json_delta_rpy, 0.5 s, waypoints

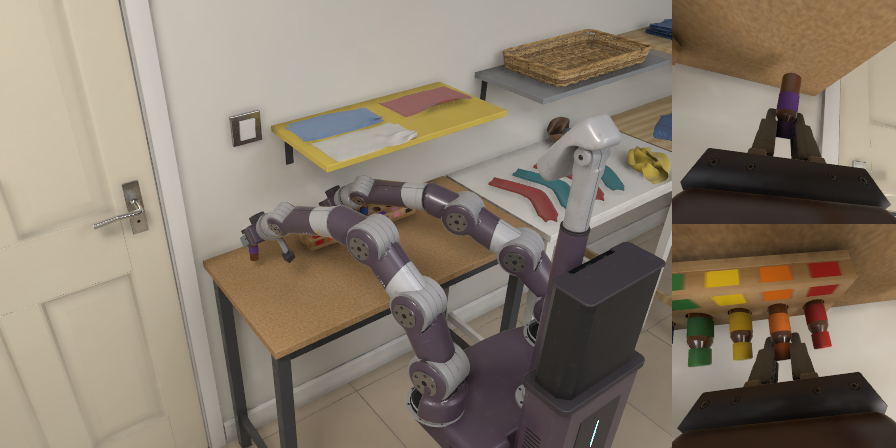R 702 80 85, 76 11 -63, -14 99 0, 21. L 664 330 106, 76 8 -65, -11 99 0, 24. Base. Camera -606 872 1027, 71 -45 -54, -55 -84 -2

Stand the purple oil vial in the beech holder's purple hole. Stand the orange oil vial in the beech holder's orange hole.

{"right": {"position": {"x": 0.5, "y": -0.5, "z": -6.4}, "rotation": {"roll": -0.2, "pitch": 0.0, "yaw": -0.5}, "grip": 0.18}, "left": {"position": {"x": 0.0, "y": 0.0, "z": 0.1}, "rotation": {"roll": 0.1, "pitch": -0.1, "yaw": 0.5}, "grip": 0.21}, "base": {"forward": 0.0, "left": -0.1, "turn_left": 0.0}}
